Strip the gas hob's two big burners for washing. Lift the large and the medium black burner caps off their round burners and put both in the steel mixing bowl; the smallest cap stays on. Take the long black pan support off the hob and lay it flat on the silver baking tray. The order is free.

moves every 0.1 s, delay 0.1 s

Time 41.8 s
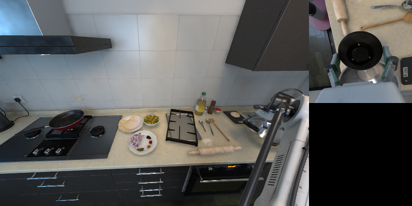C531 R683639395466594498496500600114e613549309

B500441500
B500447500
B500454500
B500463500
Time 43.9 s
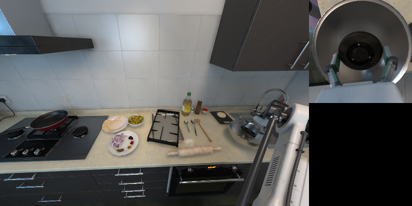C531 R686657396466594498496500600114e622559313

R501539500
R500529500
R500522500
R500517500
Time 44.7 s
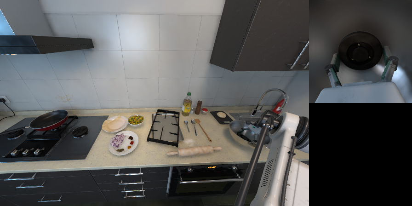C531 R687675396466594498496500600114e625569316

R500501500500500500510
R500501500500500500506
hold
hold
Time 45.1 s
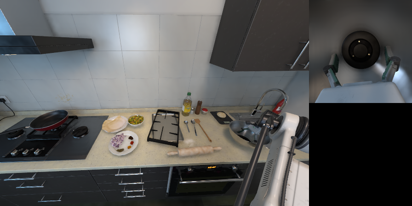C531 R687675396466594499496500600121e625569316

R500499500
R500490500
R500478500500500499500
R501464500500500495500
R501454500500500491500
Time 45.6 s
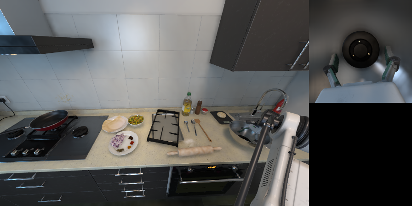C531 R687673396466594499496500600121e624568315

R501443500501500485500
R499436500501500480500
R492436500501500477500
R482442502501500477500
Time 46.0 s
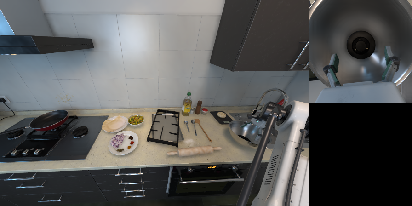C531 R687657396479598499496500600121e618553312

R465456503501500483500
R448470505
R435483506
R428492507
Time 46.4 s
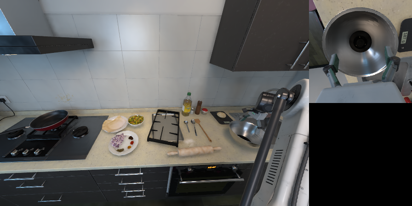C531 R678641397499600500496500600121e604534307

R425497507
R424499507
R424500507
R424500507
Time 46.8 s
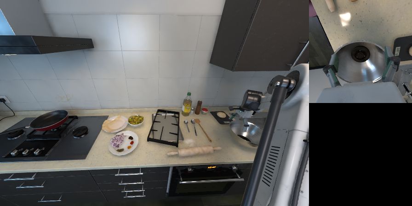C531 R655639400501600500496500600121e591525305

R424500507
R424500507
R424500507
R425500507
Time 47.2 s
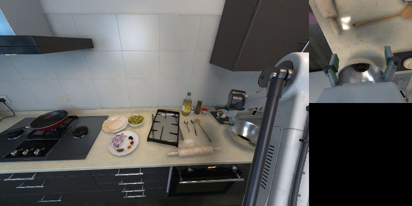C531 R631639402501600500496500600121e581519303

R425500507
R425500507
R424500507
R424500507
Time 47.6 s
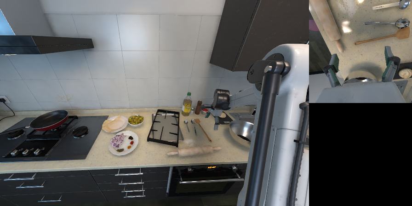C531 R607639404501600500496500600121e571515302

R424500507
R424500507
R424501507
R424501507
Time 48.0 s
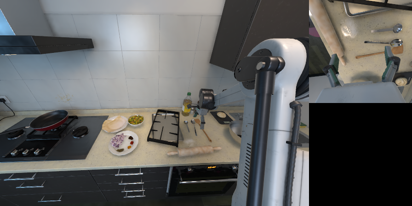C531 R583639407501600500496500600121e562514302

R424500507
R425500507
R425500507
R425500507
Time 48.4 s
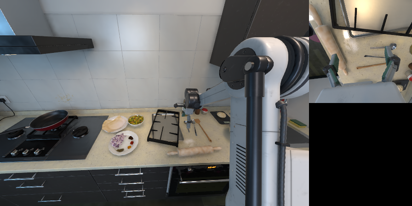C531 R559639409501600500496500600121e553513303

R424500507
R424500507
R424500507
R424500507
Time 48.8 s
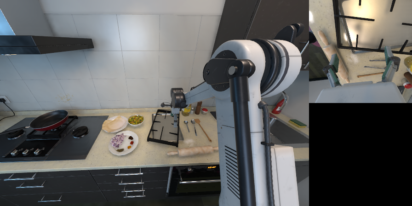C531 R532639411501600500496500600121e542515305

R424500507
R424500507
R424500507
R424500506
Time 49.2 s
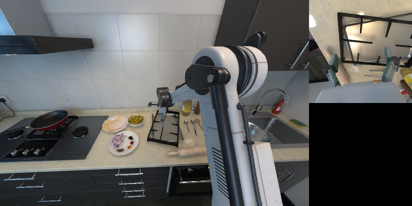C531 R511639414501600500496500600121e535517307

R424500507
R424501507
R425500507
R425500507
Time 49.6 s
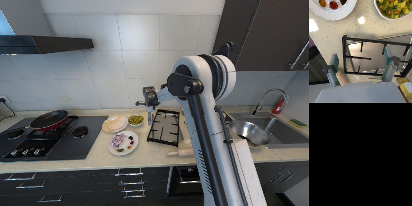C531 R487639416501600500496500600121e525522310

R425500507
R424501507
R424501507
R424500506
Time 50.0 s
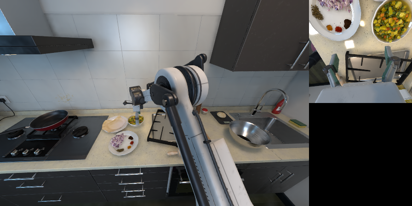C531 R460639418501600500496500600121e512531315

R424500506
R425500506
R427501507
R431501506
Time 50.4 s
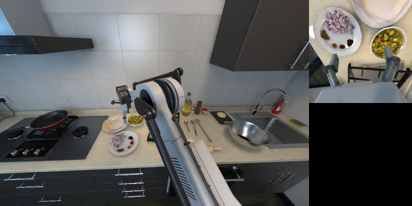C531 R439639420501600500496500600121e503539318

R442501505
R454500504
R471500502
hold
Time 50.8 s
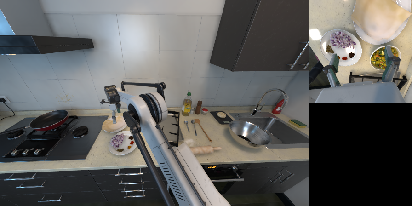C531 R420639422501600500496500600121e493552321

hold
hold
hold
hold
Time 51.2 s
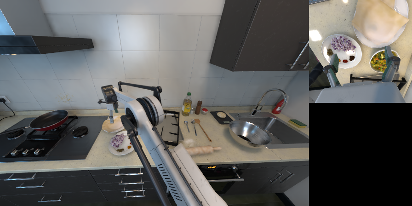C531 R416639422500600500496500600121e491554321

hold
B500502500
B500505500
B500510500
B500515500
B500521500
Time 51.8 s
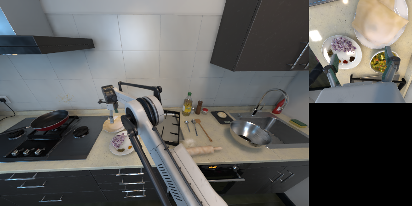C531 R416639422500600500496500600121e491554321

B500526500
B500531499
B500535499
B500539500
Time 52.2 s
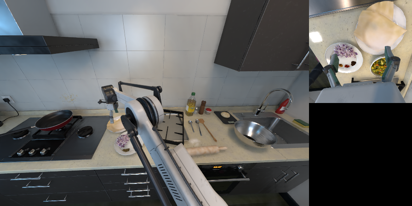C531 R416639422500600500496500600121e491554321

B500544500
B500548499
B500552499
B499556500
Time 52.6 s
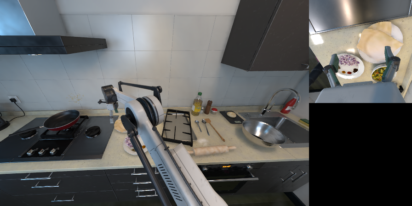C531 R416639422500600500496500600121e488554321

B499559500
R499500500 B500562499
B500565499
B500568499
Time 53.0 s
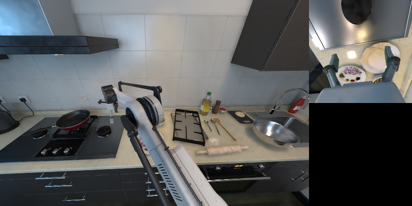C531 R416639422500600500496500600121e491554321

B500569500
B499571500
B499572499
B500574499
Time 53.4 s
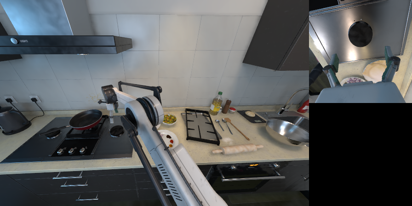C531 R416639422500600500496500600121e491554321

B500574499
B500574499
B499574500
B499574500
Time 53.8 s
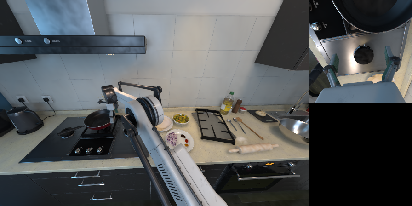C531 R416639422500600500496500600121e491554322

B500573499
B499571499
B499570499
B500568499
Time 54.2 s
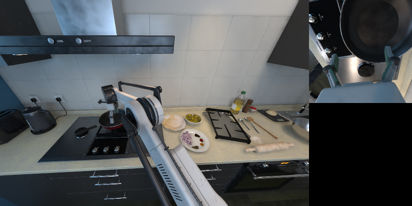C531 R416640422500600500496500600121e491554321

B499566499
B499563500
B500560500
B499556500
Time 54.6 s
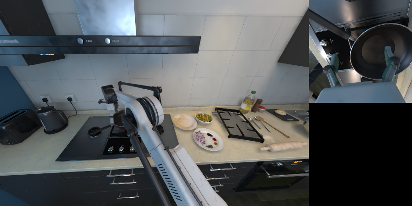C531 R416639423500600500496500600121e491554322

B499553499
B500549499
B499545499
B499541500
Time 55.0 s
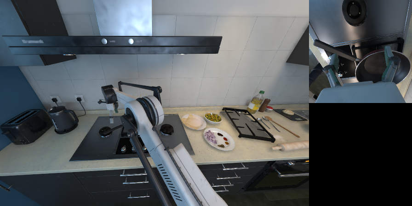C531 R416639422500600500496500600121e491554321

B500537500
B500532500
B499527500
B499521500
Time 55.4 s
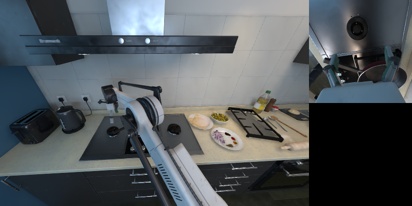C531 R416640422500600500496500600121e491554321

B500516500
B500512500
B500507500
hold
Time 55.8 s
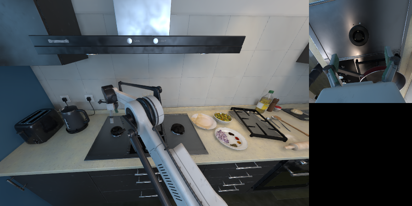C531 R416640422500600500496500600121e491554321

hold
hold
hold
hold
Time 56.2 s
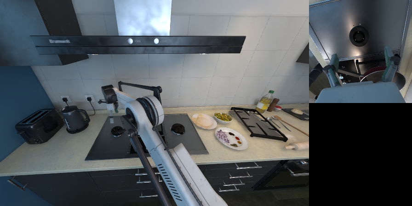C531 R416639422500600500496500600121e491554322

hold
R499508499500500500505
R497518499
R496531498500499500500
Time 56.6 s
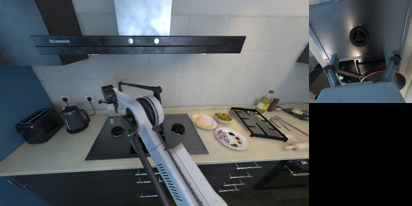C531 R416641422500600500496500600124e491554321

R494541497
R495550497
R496555498
R497554499
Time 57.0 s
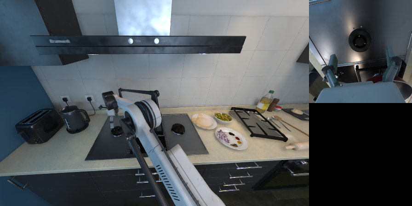C531 R414654421500600501495499600126e489559323

R499548499
R499538499
R500530500
R500524500
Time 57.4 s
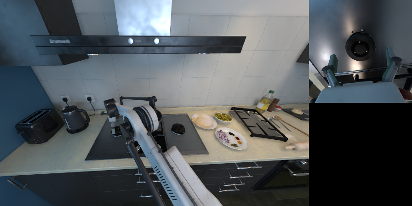C531 R413668421500600500495500600126e487566325

R500519500
R500513500
hold
hold
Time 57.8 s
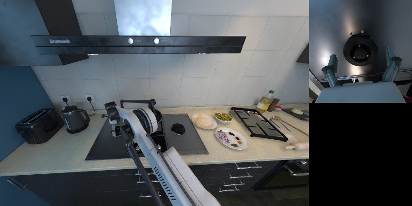C531 R413674421500600500495500600126e486570326

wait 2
R500500500500500500460
R500500500500500500460
R500500500500500500460
R500500500500500500460
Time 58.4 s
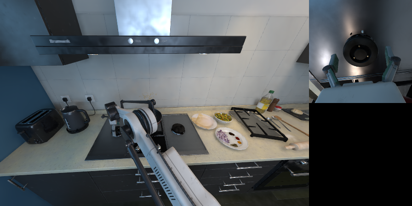C531 R413675421500600500495500600117e486570326

R500500500500500500460
R500500500500500500490
R500500500500500500490
R500500500499500500490
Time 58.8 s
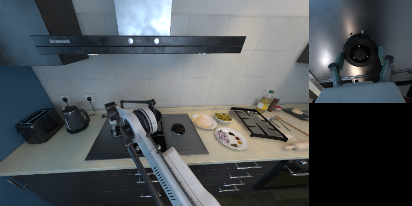C531 R413675421500600501495499600094e486570326

R500495500
R500486500
R500472500
R501458500
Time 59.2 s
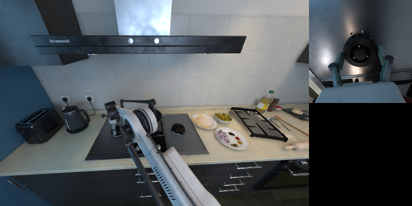C531 R413672421500600500495500600094e486570326

R501445500
R502436500
R511433499
R525436497
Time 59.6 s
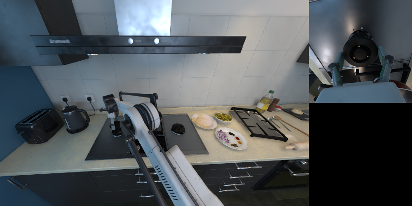C531 R414655421500600500495500600094e488562324

R543449496
R558466495
R568483495
R573493495
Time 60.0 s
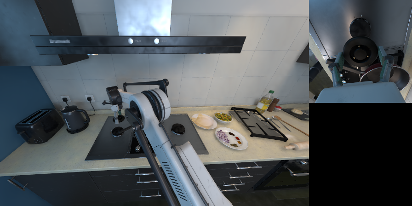C531 R427640420499600500495500600094e496547320

R575497494
R575498493
R576499493500500499500
R576499494
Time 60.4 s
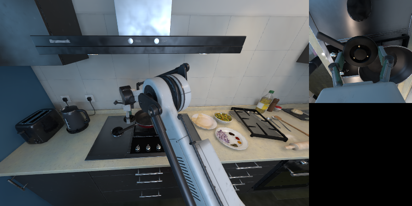C531 R451639418499600500495500600094e508534316

R576500494
R576500494
R576500494
R576499494
